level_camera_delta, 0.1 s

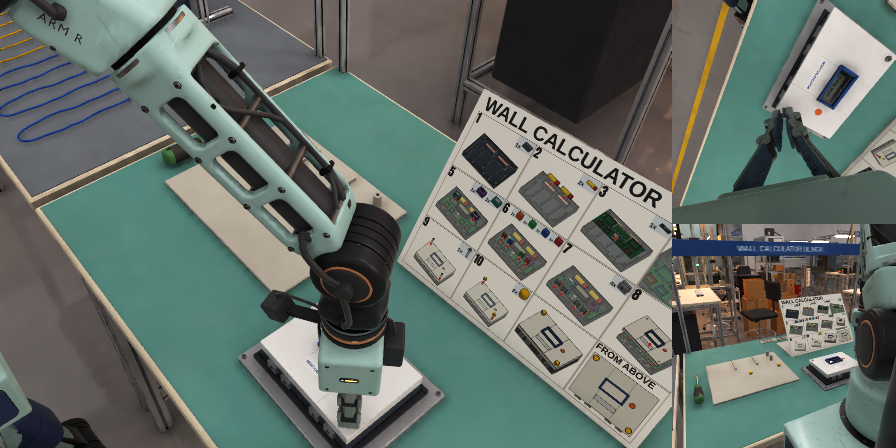R 14 690 353, -1 100 1, 9 -1 100, 8. Base. Camera 790, 0 73 68, 100 0 0

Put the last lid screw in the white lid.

R499505501500500500498 B500500500
